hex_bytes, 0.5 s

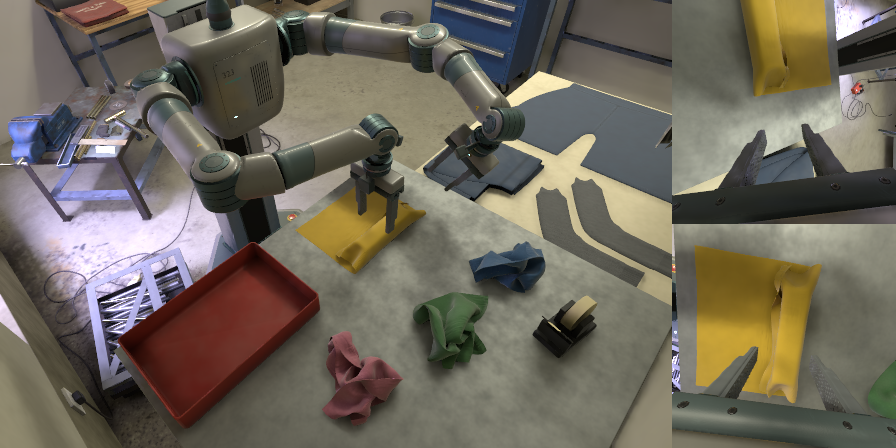R 61 801 758, 0 100 0, 70 0 -71, 84. L 247 784 889, -35 87 35, -61 -50 61, 57. Base. Camera 887, -4 73 68, 100 5 0

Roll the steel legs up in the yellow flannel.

803809A3680080080058F8008008008008008008D2800800800
